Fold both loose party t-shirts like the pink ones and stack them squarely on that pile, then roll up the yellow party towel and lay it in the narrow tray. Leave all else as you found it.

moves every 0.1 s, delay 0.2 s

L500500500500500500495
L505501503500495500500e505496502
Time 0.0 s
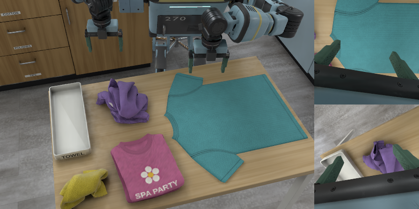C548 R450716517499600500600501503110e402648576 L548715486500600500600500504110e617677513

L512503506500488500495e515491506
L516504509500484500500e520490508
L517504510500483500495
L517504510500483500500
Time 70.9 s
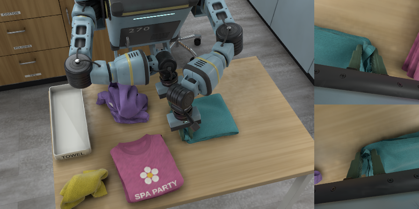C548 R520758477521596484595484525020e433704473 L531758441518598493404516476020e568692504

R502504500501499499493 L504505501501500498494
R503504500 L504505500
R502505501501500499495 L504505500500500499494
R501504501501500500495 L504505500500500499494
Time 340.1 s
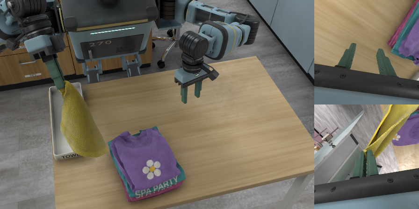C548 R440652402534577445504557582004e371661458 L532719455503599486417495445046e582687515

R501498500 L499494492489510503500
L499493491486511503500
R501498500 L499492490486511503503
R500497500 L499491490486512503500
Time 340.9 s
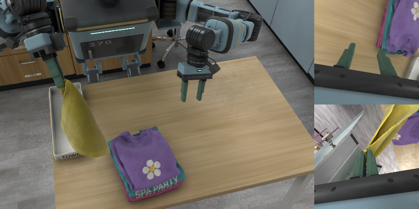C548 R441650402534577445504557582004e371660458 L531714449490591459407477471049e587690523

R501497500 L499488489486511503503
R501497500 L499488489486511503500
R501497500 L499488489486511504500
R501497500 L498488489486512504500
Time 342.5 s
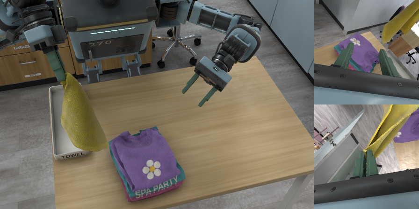C548 R442645402534577445504557582004e375656459 L528693431434533432425473560055e591704534

R501497500 L498490494486511503500
R501497500 L499490495486512503500
L499490495487512503500
R500498500 L499491496487511503500
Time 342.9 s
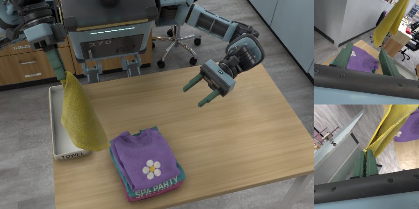C548 R443644402534577445504557582004e376655459 L528688428422516439437484576058e588711529

L499492497487510503500
R501499501 L500495499491507502500
hold
hold
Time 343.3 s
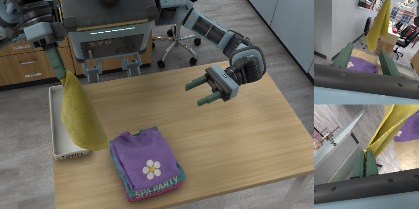C548 R443643402534577445504557582004e376655459 L527684426413502452451498587058e582717521

hold
hold
hold
hold
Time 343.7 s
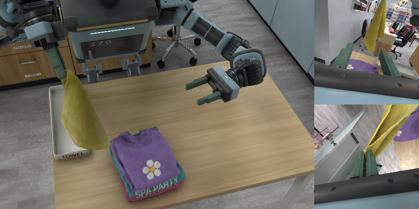C548 R443643402534577445504557582004e377655459 L527683426411500454454500589058e581718520

hold
hold
hold
hold
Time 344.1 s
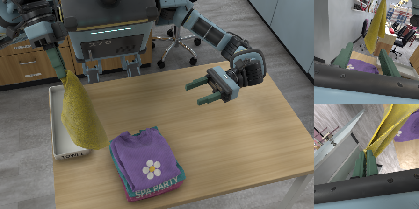C548 R443643402534577445504557582004e377655459 L527683426411500454454500589058e581718520

hold
hold
hold
hold
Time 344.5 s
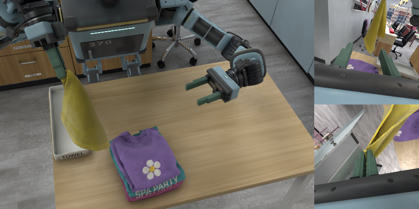C548 R443643402534577445504557582004e377655459 L527683426411500454454500589058e581718520

hold
hold
hold
hold
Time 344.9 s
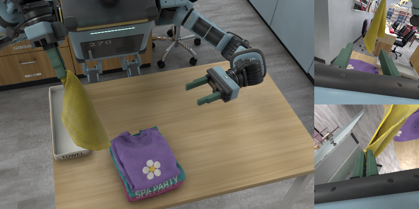C548 R443643402534577445504557582004e377655459 L527683426411500454454500589058e581718520

hold
hold
hold
hold
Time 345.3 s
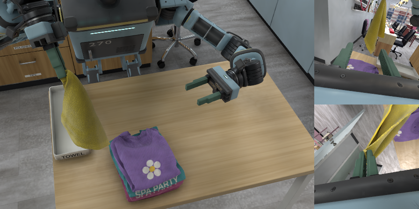C548 R443643402534577445504557582004e377655459 L527683426411500454454500589058e581718520

B500503500
B499506500
B498510500
B497514500
L500500500 B497518500
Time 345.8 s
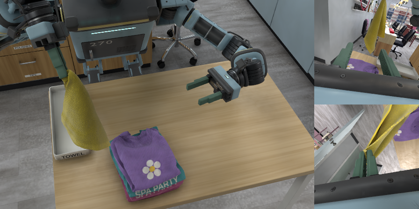C548 R444643403534577445504557582004e378655460 L529683426411500454454500589058e582718521

B496522500
B495525500
B495527500
B495530500
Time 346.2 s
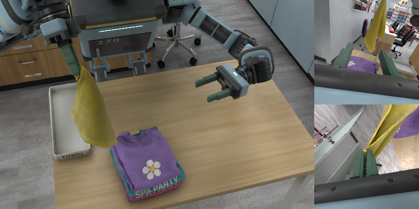C548 R452643406534577445504557582004e385655463 L536684430411500454454500589058e589718524

B494533500
B494535500
B494536500
B493537500
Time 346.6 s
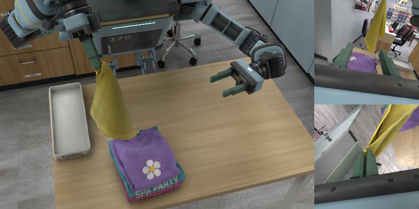C548 R467643413534577445504557582004e400655470 L551683436411500454454500589058e605718531

B493538500
B493538500
B493538500
B493537500
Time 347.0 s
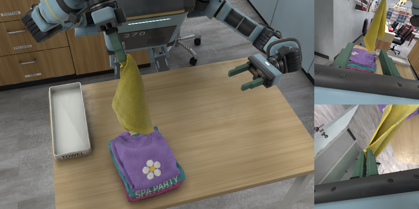C548 R480643419534577445504557582004e412655475 L564683442411500454454500589058e616718536

B494537500
B494535500
B494533500
B494531500
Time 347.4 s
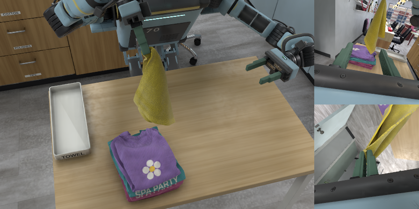C548 R495643425534577445504557582004e427655482 L579683449411500454454500589058e631718542

B495529500
B496526500
B496523500
B496519500
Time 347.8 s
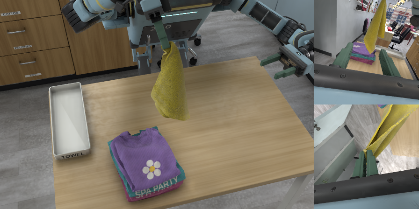C548 R508643431534577445504557582004e440655487 L592683455411500454454500589058e644718548

B497516500
B498512500
B499508500
B499504500
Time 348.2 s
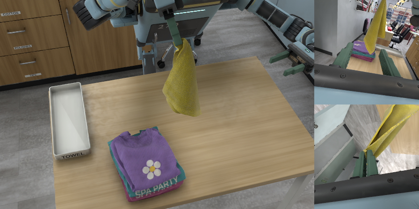C548 R515643434534577445504557582004e448655491 L599683458411500454454500589058e652718552

hold
hold
hold
hold
